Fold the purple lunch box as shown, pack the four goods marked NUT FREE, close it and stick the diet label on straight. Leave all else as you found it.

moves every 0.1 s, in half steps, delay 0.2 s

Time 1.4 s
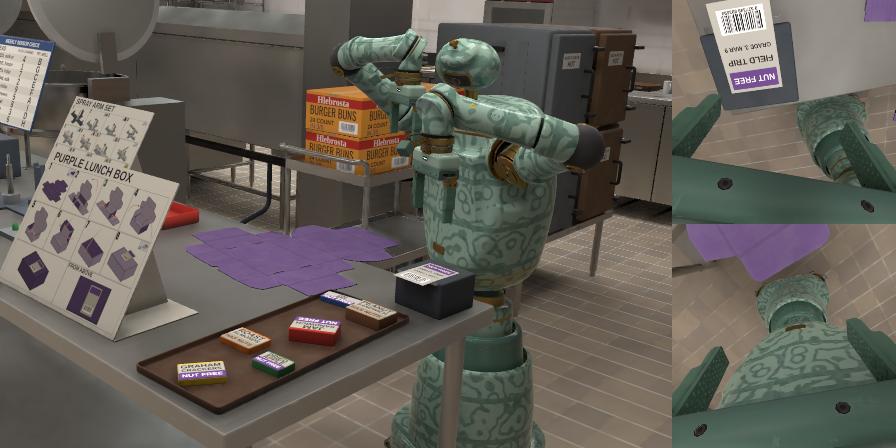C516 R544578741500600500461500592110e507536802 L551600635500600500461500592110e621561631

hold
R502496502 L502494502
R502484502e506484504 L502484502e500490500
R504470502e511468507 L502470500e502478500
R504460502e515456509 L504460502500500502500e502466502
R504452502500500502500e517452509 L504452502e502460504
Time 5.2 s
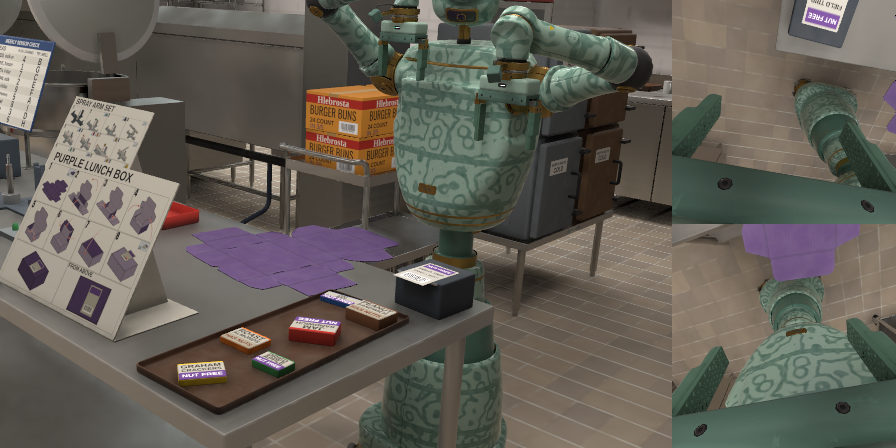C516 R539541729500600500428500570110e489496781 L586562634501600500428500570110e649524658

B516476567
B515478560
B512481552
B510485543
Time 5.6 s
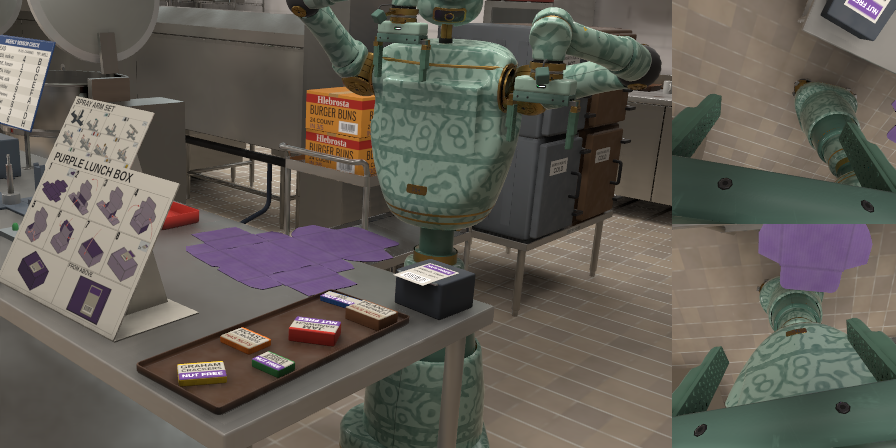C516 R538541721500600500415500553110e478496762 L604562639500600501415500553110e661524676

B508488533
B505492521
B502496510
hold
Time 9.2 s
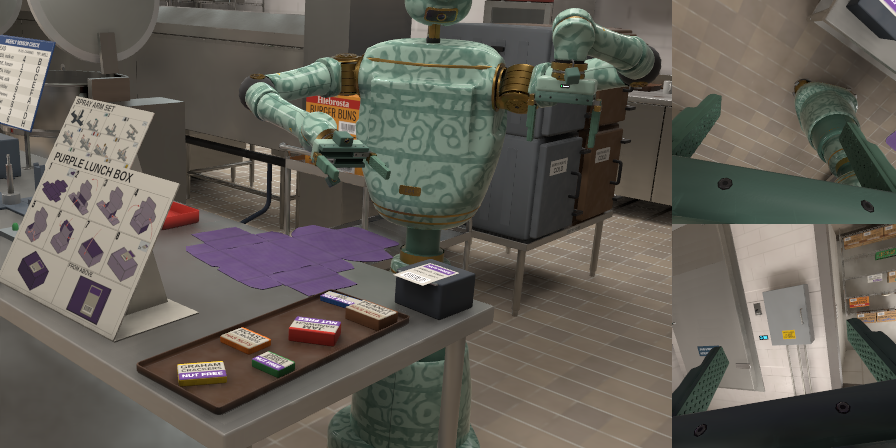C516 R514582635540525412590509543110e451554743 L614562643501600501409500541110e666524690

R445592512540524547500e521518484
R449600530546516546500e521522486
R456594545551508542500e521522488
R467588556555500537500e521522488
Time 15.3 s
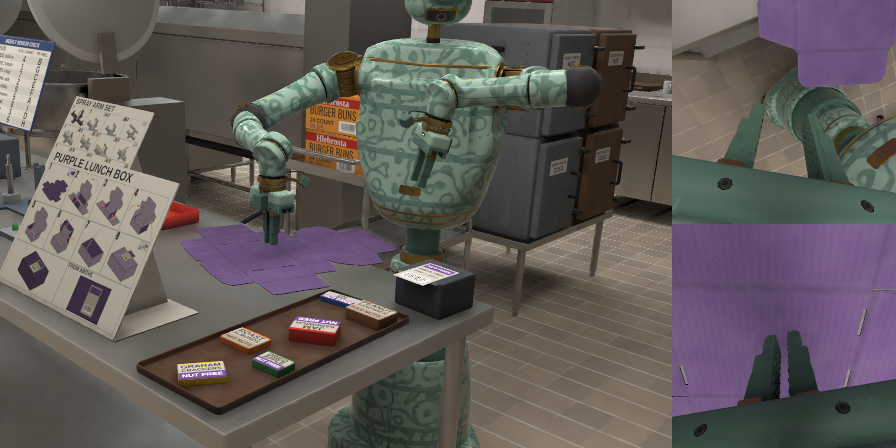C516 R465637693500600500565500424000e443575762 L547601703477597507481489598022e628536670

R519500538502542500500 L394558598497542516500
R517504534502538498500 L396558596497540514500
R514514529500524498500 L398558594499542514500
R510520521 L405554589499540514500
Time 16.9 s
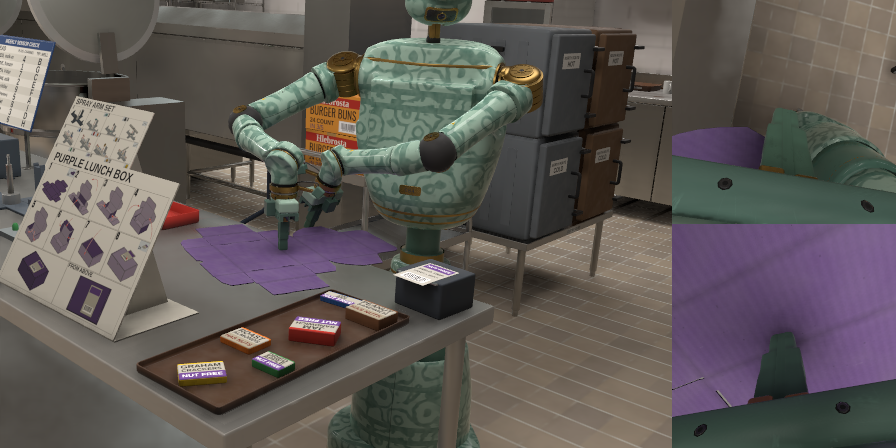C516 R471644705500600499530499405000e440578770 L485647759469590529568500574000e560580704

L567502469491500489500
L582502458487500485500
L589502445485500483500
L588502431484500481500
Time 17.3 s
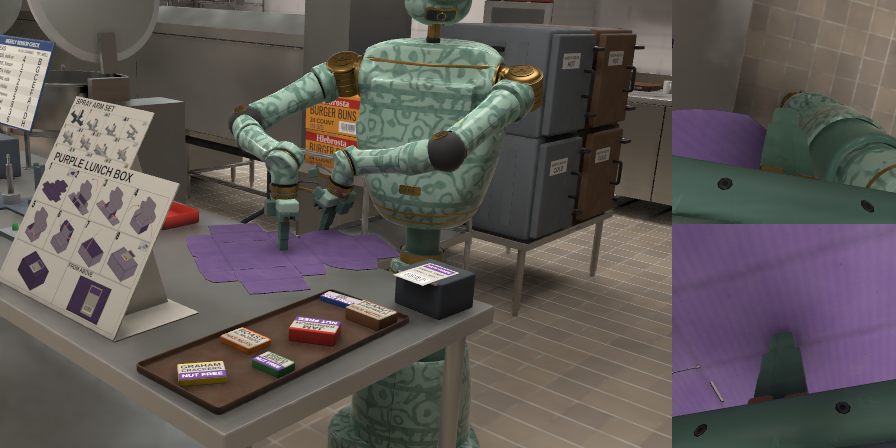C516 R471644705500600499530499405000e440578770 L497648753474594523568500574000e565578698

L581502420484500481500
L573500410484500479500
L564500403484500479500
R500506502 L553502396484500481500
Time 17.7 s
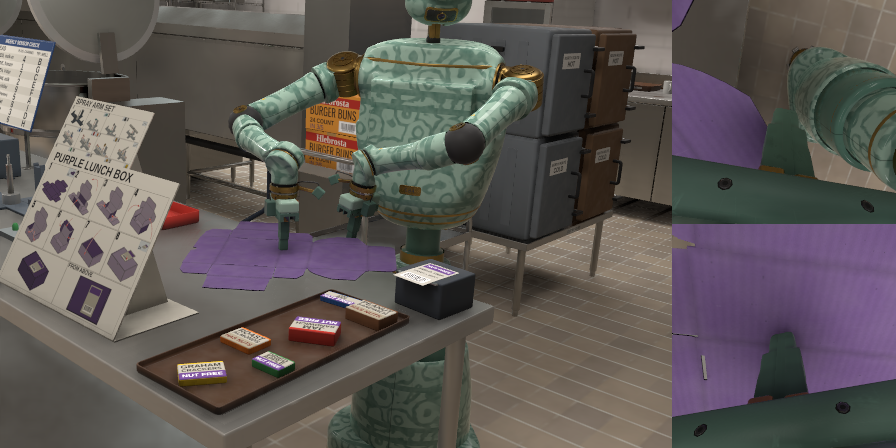C516 R471644705500600500530500405000e440578770 L516648737487598512568500574000e573571687

L537502393487500485500
L523500393491500489500
L514500401
L505498410
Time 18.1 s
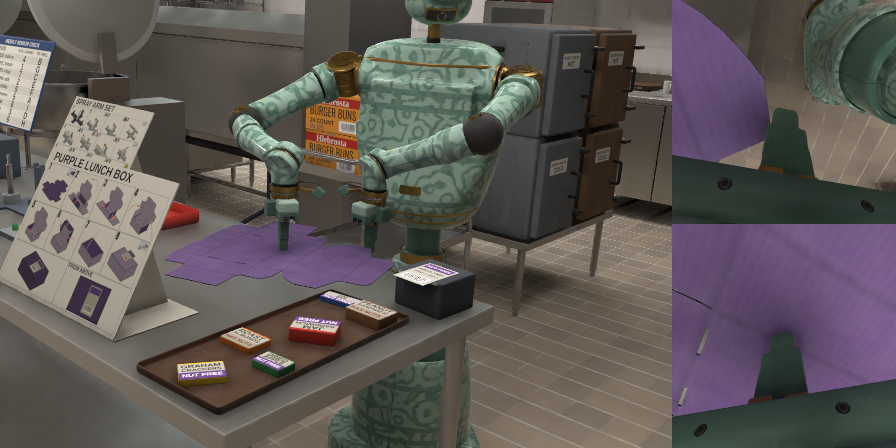C516 R471644705500600499530499405000e440578770 L525648715499600502568500574000e581564679

L500498428498500500500
L496500448
L496500470
L499500490
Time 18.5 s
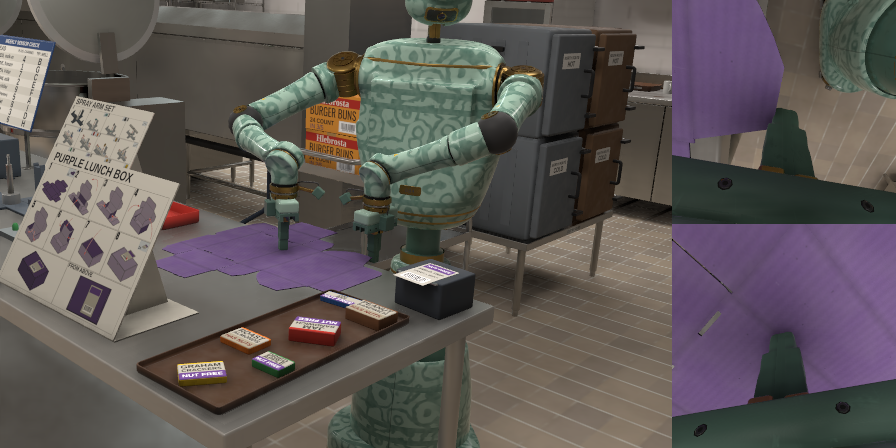C516 R471644705500600500530500405000e440578770 L527648697500600500568500573000e588563676

hold
hold
L505478506
R500504500 L511456515
R500496500 L502438528505500506500
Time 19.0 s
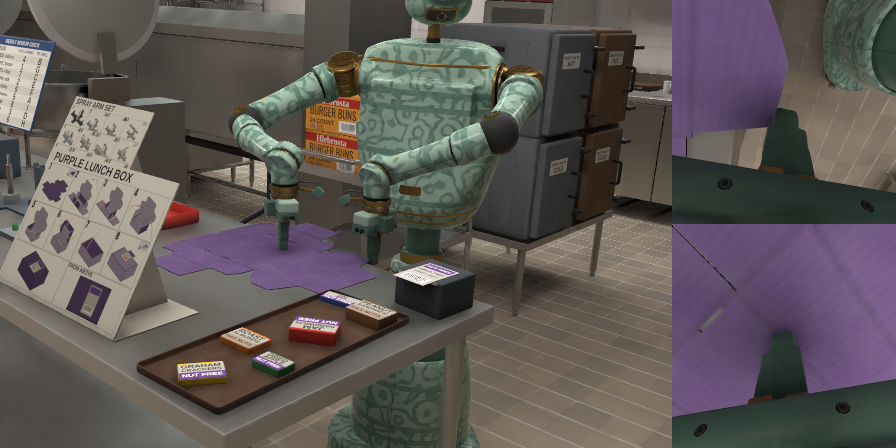C516 R471644705500600499530499405000e440578770 L526648695500600500568500573000e589563675

R498488500500502500500 L482434547513500513500
R496484496500520500500 L455454567515500515500
R495486494500542500500 L429476587517500517500
R491488493500554500500 L414490597519500518500
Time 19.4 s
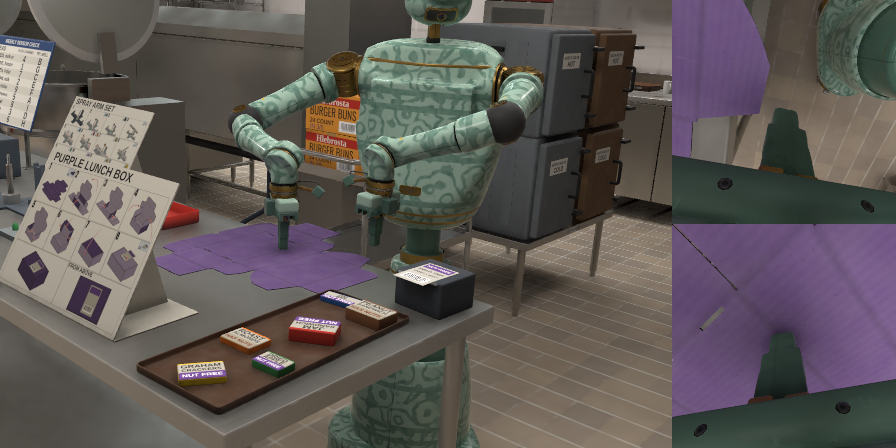C516 R471643705500600500530500405000e440577770 L526636701495600504568501574000e591556673

R489490491500560500500 L407498605518500520500
R489498491500562500500 L403500607520500522500
R491504491500564500500 L401500608520500524500
R491508491500558500500 L403500605520500524500
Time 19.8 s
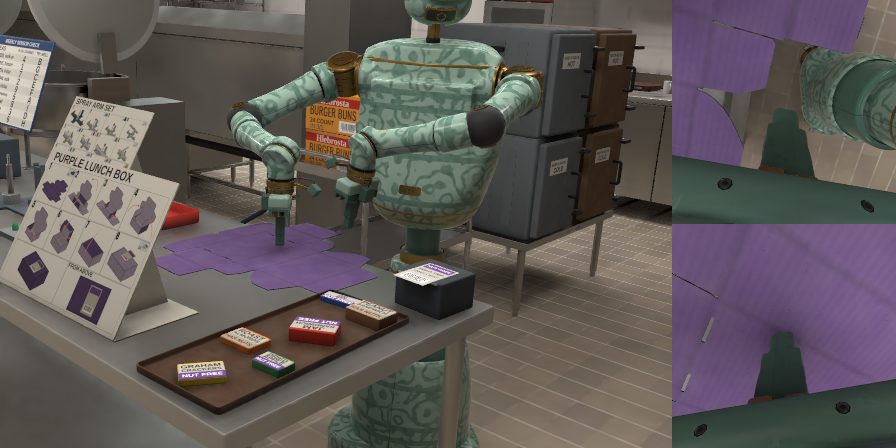C516 R469641703500600500492500400000e440576769 L508633721482597517568500574000e580561679

R493510493500548500500 L405500605520498524500
R496510498500528500500 L408502601518498522500
R500510500 L416510592516500521500
R502508500 L428530576516500519500
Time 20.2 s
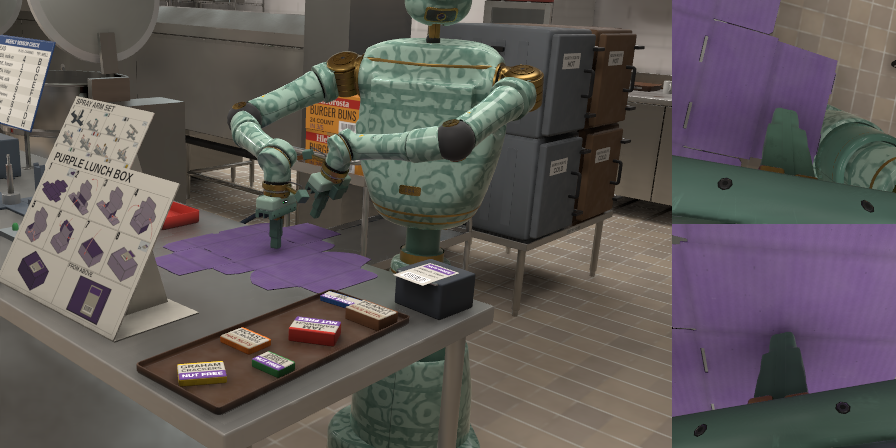C516 R467643701500600500450500414000e440576768 L487633745467589531568499574000e566572692

R502506500 L446548554513498517500
L472558526
L498556504
L515538489498500500500
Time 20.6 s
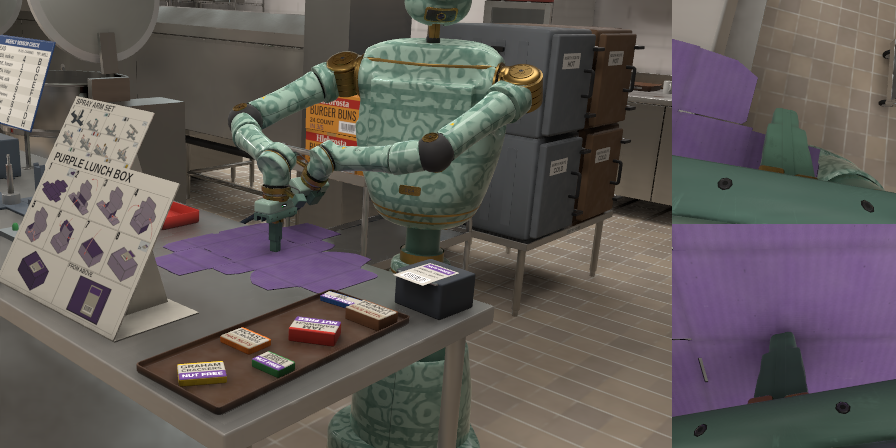C516 R467644701500600500447500415000e441576768 L471640761456580541568499574000e559582708

L526518482496500496500
L541506483493500491500
L560504483489500489500
L578504476487500485500e526476448
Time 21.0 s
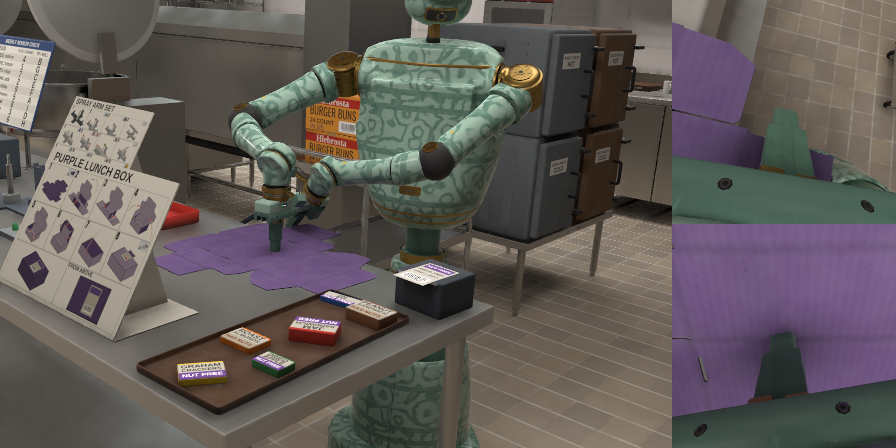C516 R467644701500600500447500415000e441576768 L473648761456580541568500574000e561587709

R500502502 L595502466484500481500
L602502452480500478500
L605504438478500474500
L598504424478502472500
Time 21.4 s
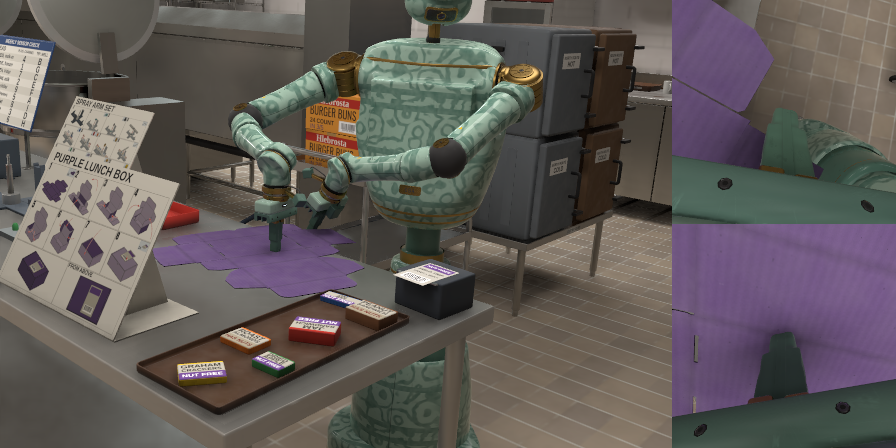C516 R467644701500600500447500415000e441576768 L489648755465588532567500574000e567582698

L591504411478502472500
L578504402478500474500
L567502393478500474500
L553500388480500476500
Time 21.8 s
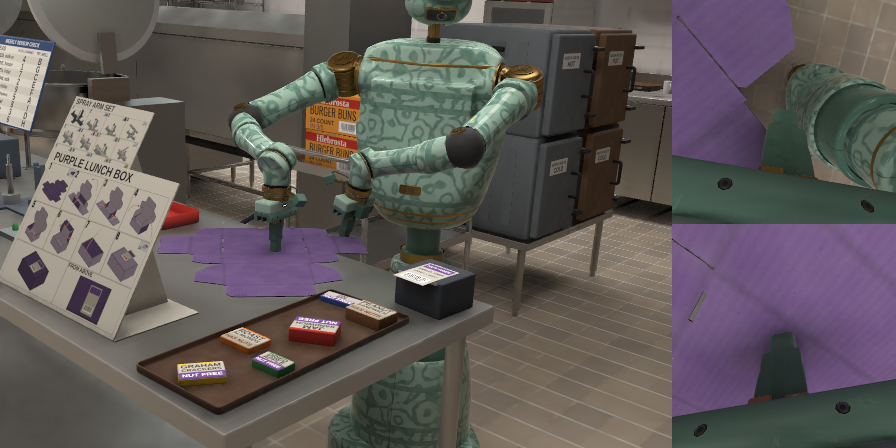C516 R467644701500600500447500415000e441576768 L511649739481597516568500574000e574573686

L539502387482500478500
L525500394489500487500
L512500405
L504498420
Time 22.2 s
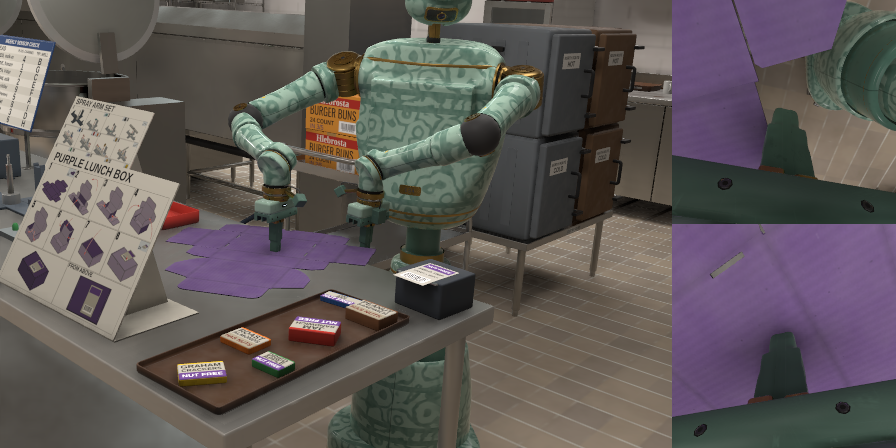C516 R467644701500600500447500415000e441576768 L523649715498600502568500574000e580564680

L501496442
R500492502 L502480472
R500480502 L506460495
R498468500500496500500 L513434493498492500500
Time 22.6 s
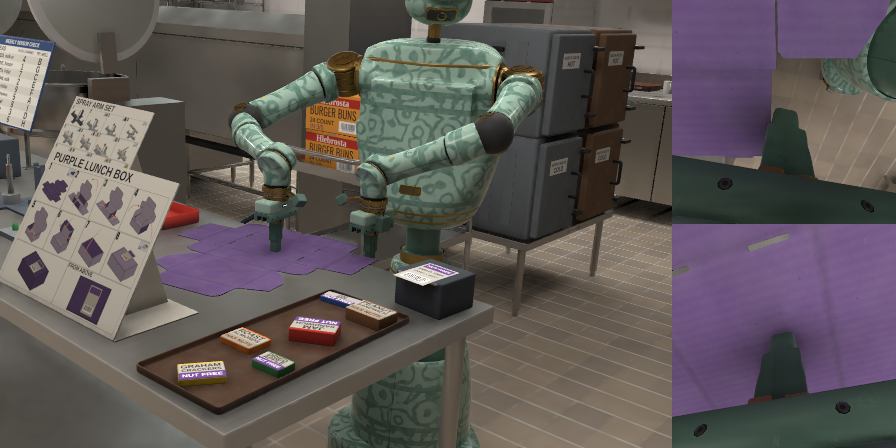C516 R467644701500600500447500415000e441576768 L524649697500600501568500574000e587563676

R498466500500492500500 L522422476500484500500
R496464498500488500500 L543442439500478498500
R496462494500488500500 L562468405500474498500
R501466484500488500500 L571484391500474500500
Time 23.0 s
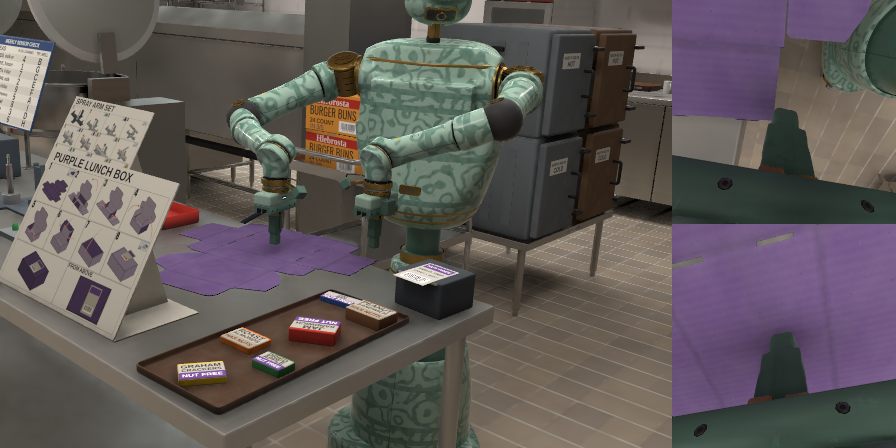C516 R466639702500600500449500414000e439574768 L527636694499600500563501578000e591554673

R506474472500488500500 L573490392500476500500
R508484471500488500500 L566492401500476500500
R510492473500490500500 L555494416500480500500
R505498484500494500500 L534496453500488498500
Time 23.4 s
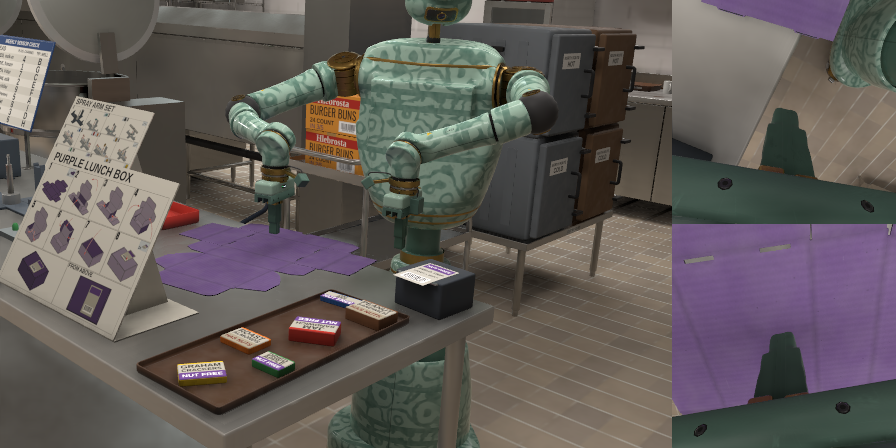C516 R466632698500600500458500409000e439570765 L542631671500600500547500588000e609550669

L511498487
hold
R500498502
hold
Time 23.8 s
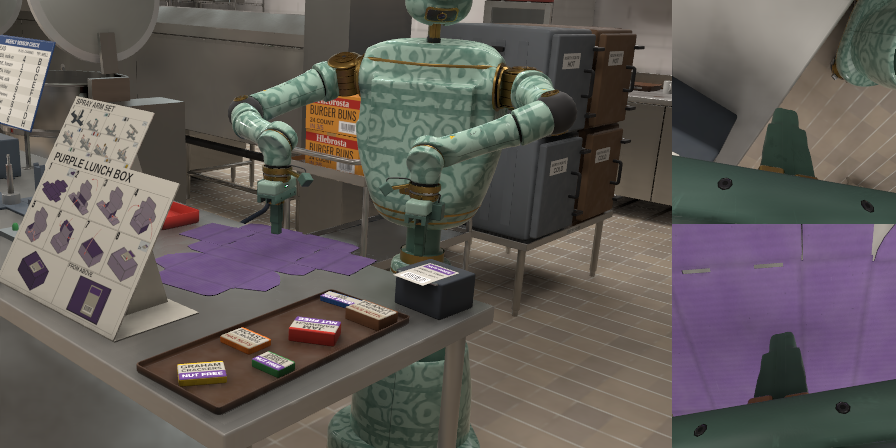C516 R468631694500600500463500407000e441570762 L549630659500600501538500593000e616549668

hold
hold
R500498500
hold
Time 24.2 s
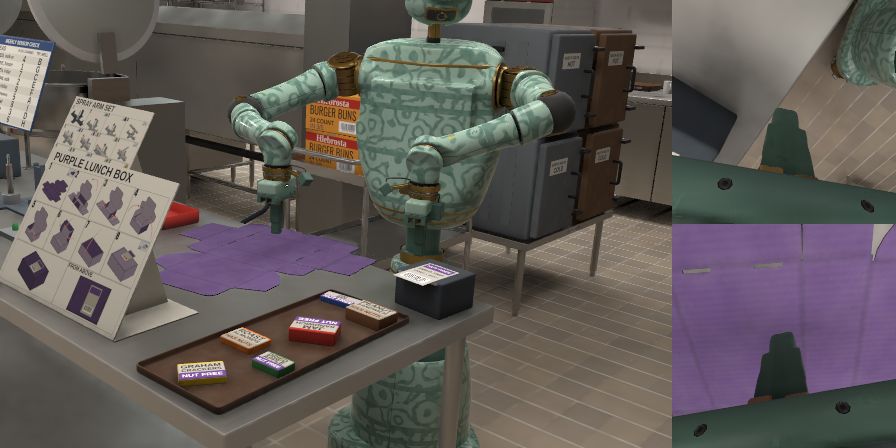C516 R468631694500600500462500407000e441570762 L549630660500600500538500593000e616549668

hold
B500500499
B503496492
B508490478
B512484464
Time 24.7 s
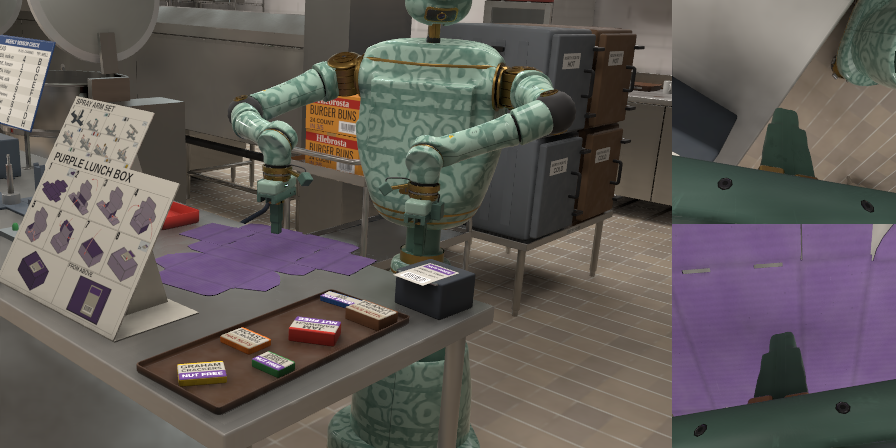C516 R468631694500600500462500407000e441570762 L549630660500600500538500592000e616549668

B516478454
B518475447
B519474443
B519474445
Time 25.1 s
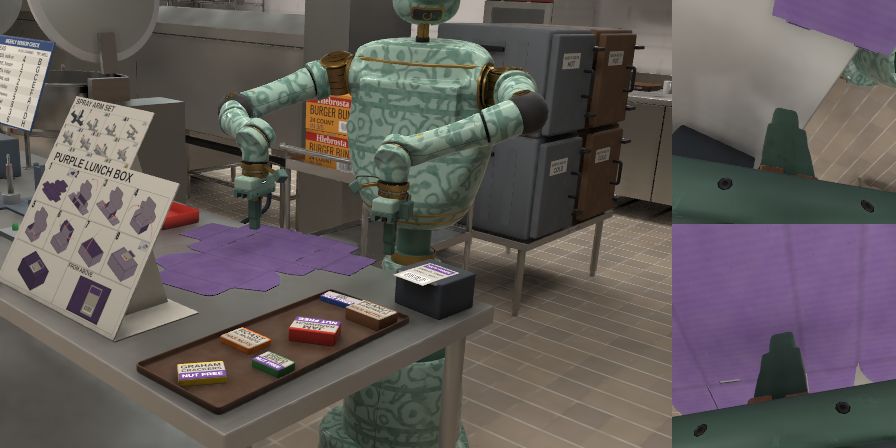C516 R451631703500600500453500412000e431570773 L528630660500600500547500588000e596549662

B516477451
B513482461
B509489476
hold
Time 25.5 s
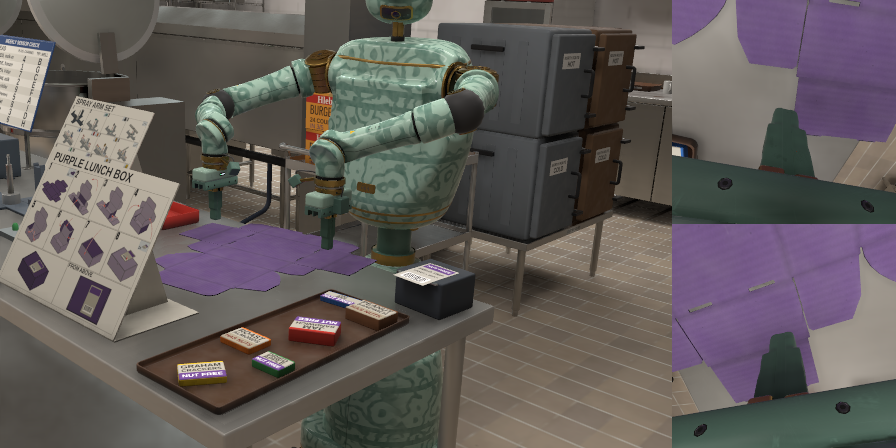C516 R425631721500600500439500421000e418570793 L495630666501600500561500579000e562549657

hold
hold
hold
hold
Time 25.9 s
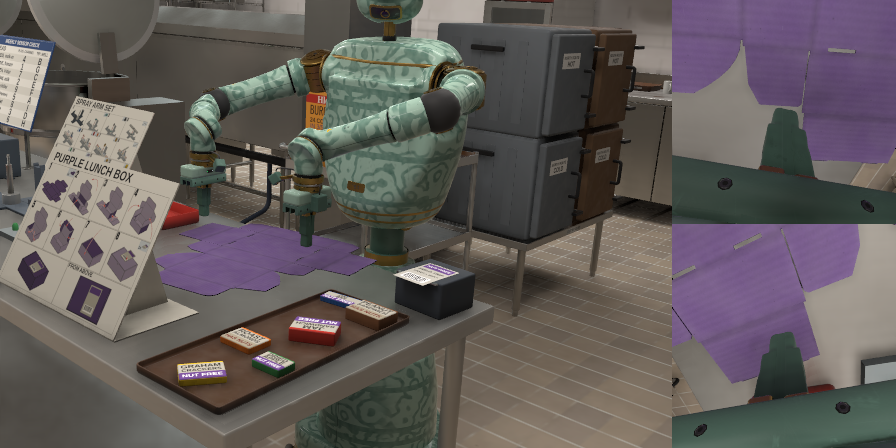C516 R420631726500600500436500423000e415570799 L487630668500600500565500576000e553549656

hold
hold
R493512485504496506500 L513524489493492491500
R482526470509490511500 L524548480485482481500
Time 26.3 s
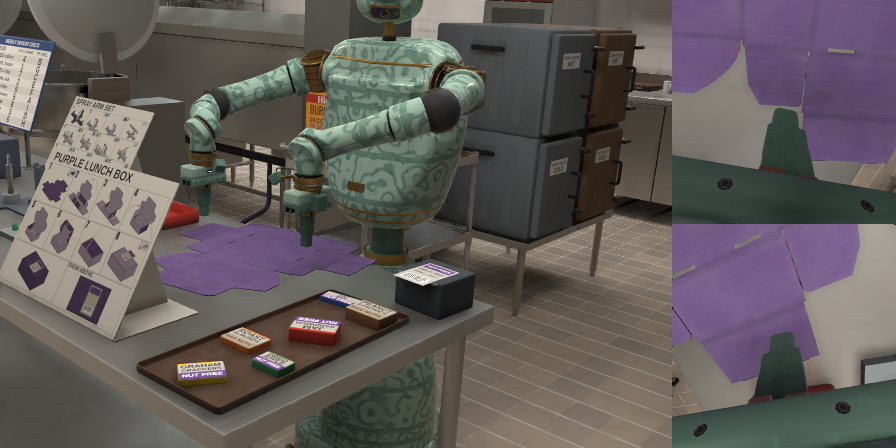C516 R420631726500600500436500423000e415570799 L487630668500600500565500576000e553549656

R477536458511486515500 L526558476486480479500
R474540454511484519500 L524554476485482481500
R477538458511486517500 L515536485491488487500
R481530466509488515500 L506516496496496496500
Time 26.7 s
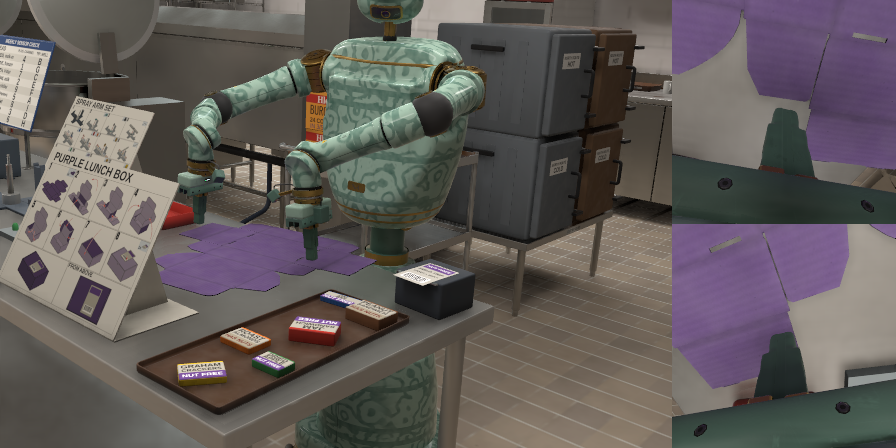C516 R417636720493600505441500419000e418572790 L491639665512599493556499583000e549552658

R490520479 L502504502
R499514492502498504500
R502510500 L500504502
R504510498 L496508502
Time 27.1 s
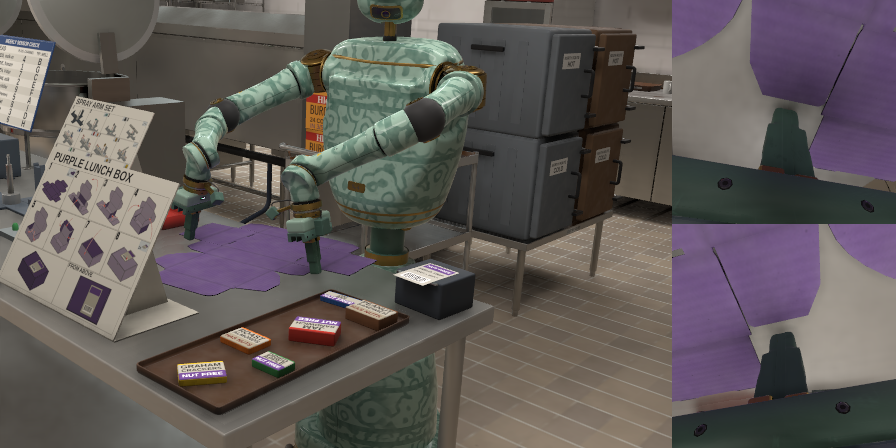C516 R412643713483598511448500415000e424575778 L493644663518598489552500586000e546555660

R508508497 L494506505
R511508493 L487510507
R515508491 L483510511
R519508487 L477510512
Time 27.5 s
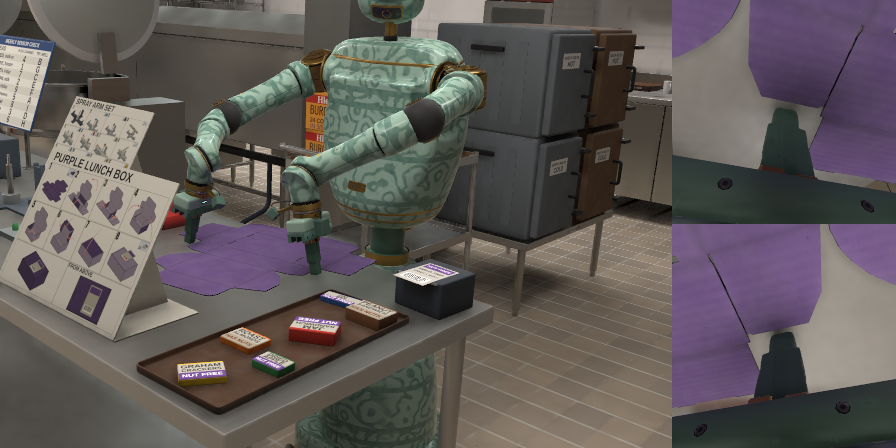C516 R413644712481598511448500415000e425576777 L493644663518598489552500586000e545555660

R515508491498504496500 L474508502502504502500
R510506495498508496500 L473508488502510502500
R512506495498512496500 L470506477502512504500
R517506493498514496500 L468508471502514504500
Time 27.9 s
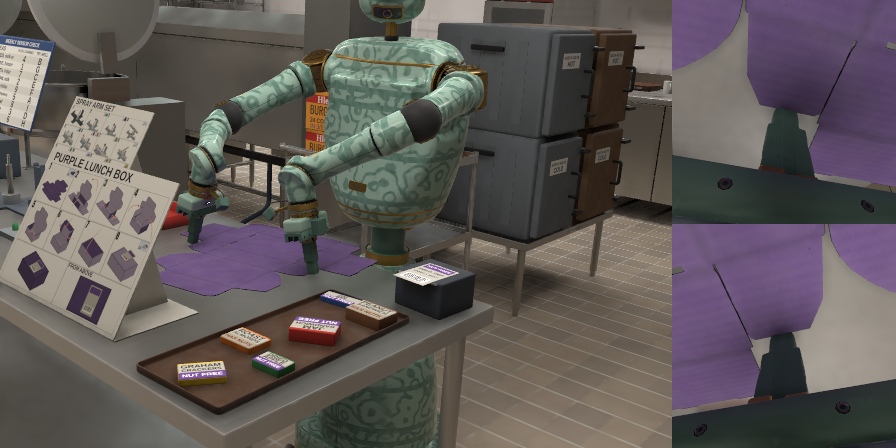C516 R415644712480597512447500415000e426576776 L491644663519597488553500585000e543556661

R498502498500494500500 L498502498500500500510
L498502498500500500505
hold
hold
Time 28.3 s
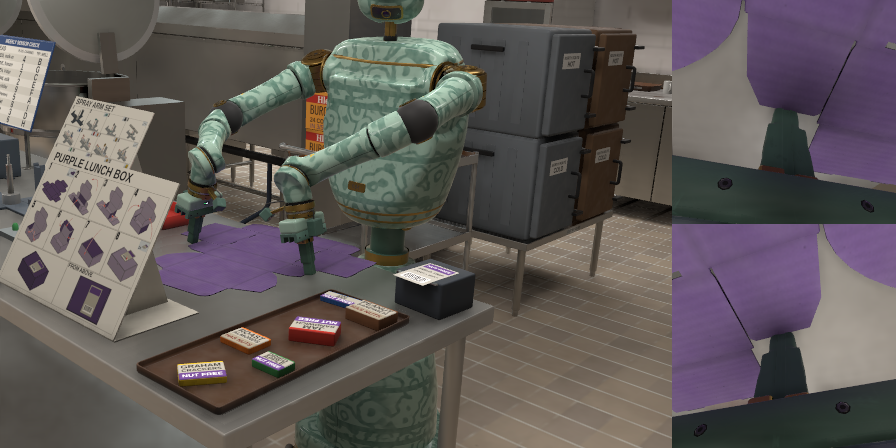C516 R415644712480597513443500418000e426576776 L490644661520597487555500584000e542556662

hold
R500492500500498498500 L500490502502498502500
R498482500498496496500 L504482502502496504500
R490482503498496496500 L512484505502496504500
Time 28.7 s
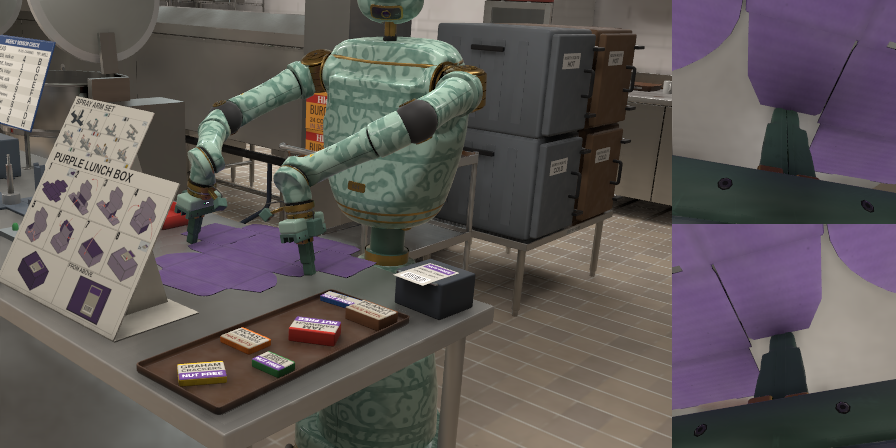C516 R414644712480597512445500416000e426576776 L490644661520597488555500584000e542556662

R485492509498496498500 L519494510502496504500
R489502507 L513502507
R496510502 L506510502
R500512500 L500512502
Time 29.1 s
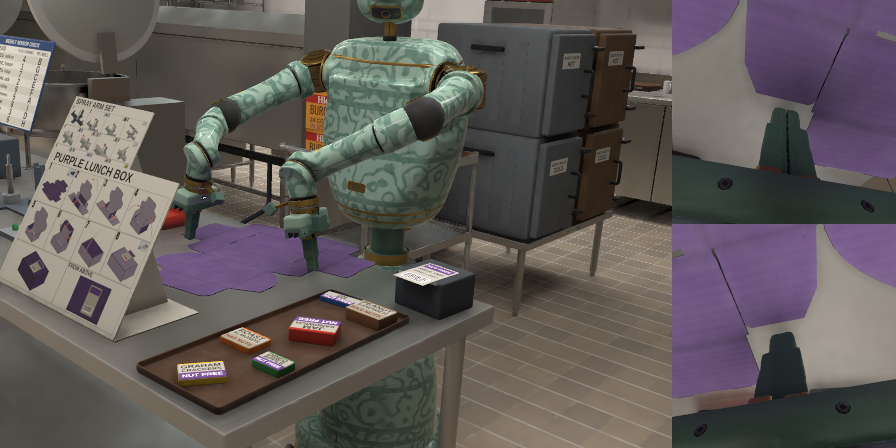C516 R413642712482598511448500415000e424575778 L492642662517598489552500585000e546554660

R502510500 L498512502
R504510500 L500510502
R504512498 L498510504
R508512497 L494512505
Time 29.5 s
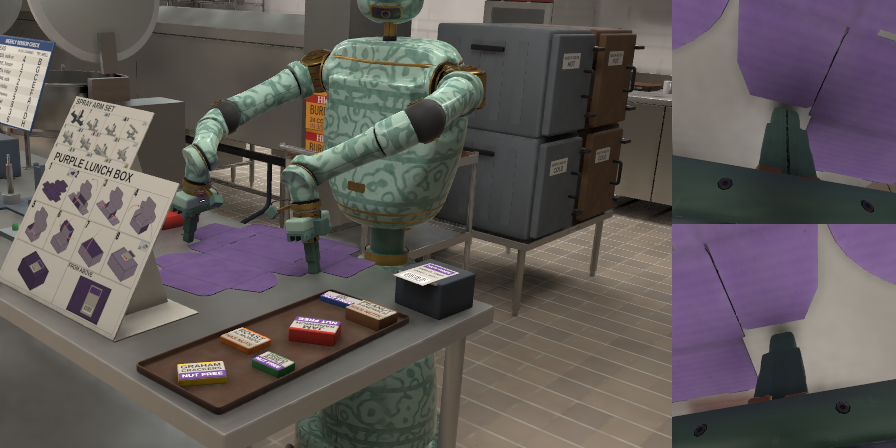C516 R412644713483598511448500415000e425576778 L492644663517598490552500585000e546556660

R513514493 L489514509
R519514489 L483514513
R525514486 L477514514
R521514488498504494500 L474514504502504502500
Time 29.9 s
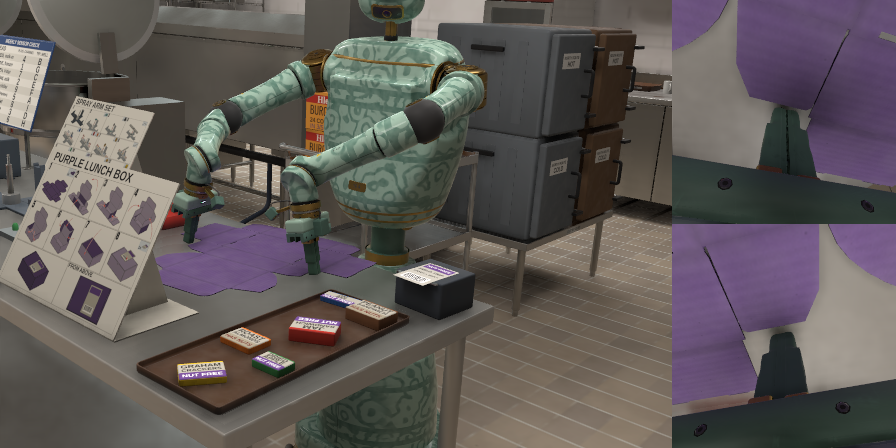C516 R412644712481598511448499415000e426576777 L492644663518598488552501585000e545556660

R519512491498508494500 L473512490504510504500
R519512493498512494500 L468512475504512506500
R496504496500500500500 L496502496500500500500
hold
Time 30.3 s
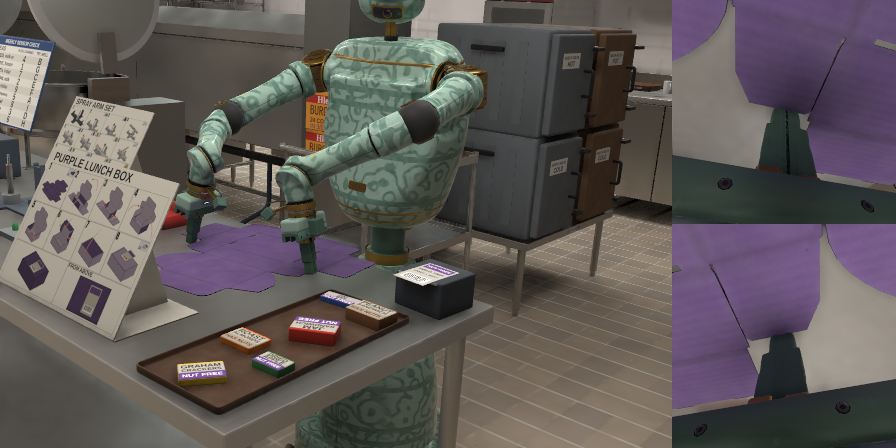C516 R414644712480597512445499417000e426576776 L490644663519597488555500584000e542557662

hold
hold
hold
R500494500500498498500 L500492500502498502500
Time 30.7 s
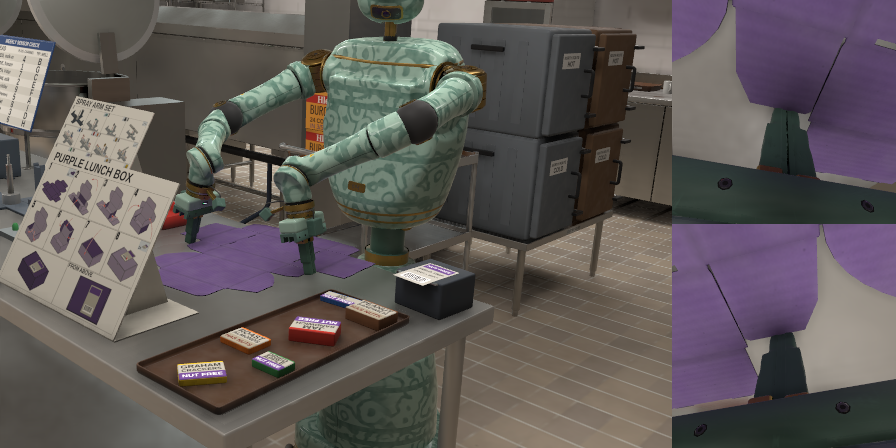C516 R413644711480597512445499417000e426576776 L490644662520597488555499584000e542557662

R498486500498496496500 L502482500502496504500
R494484505498494496500 L512484503500496504500
R493490511 L520494506500496502500
R495500508500498498500 L514502503
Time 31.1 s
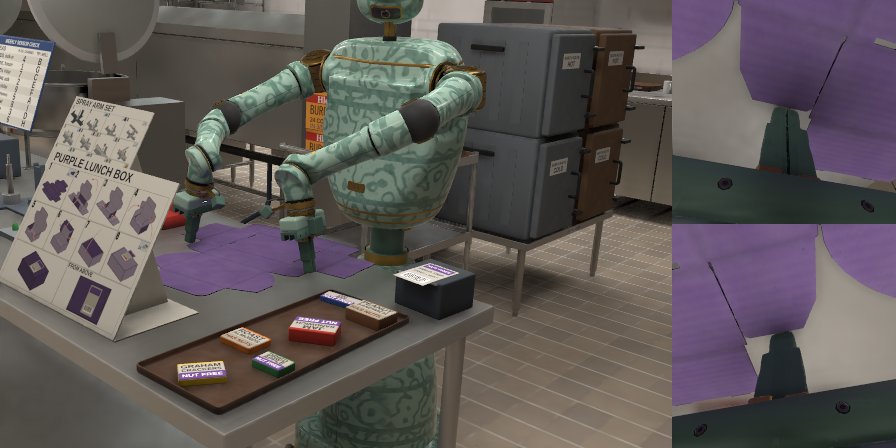C516 R413643711482598512446500416000e426576776 L490642662518598489554499584000e543555661

R498508502 L506510498
R500512500 L502514498
R502512500 L500512502
R504514500 L498512504
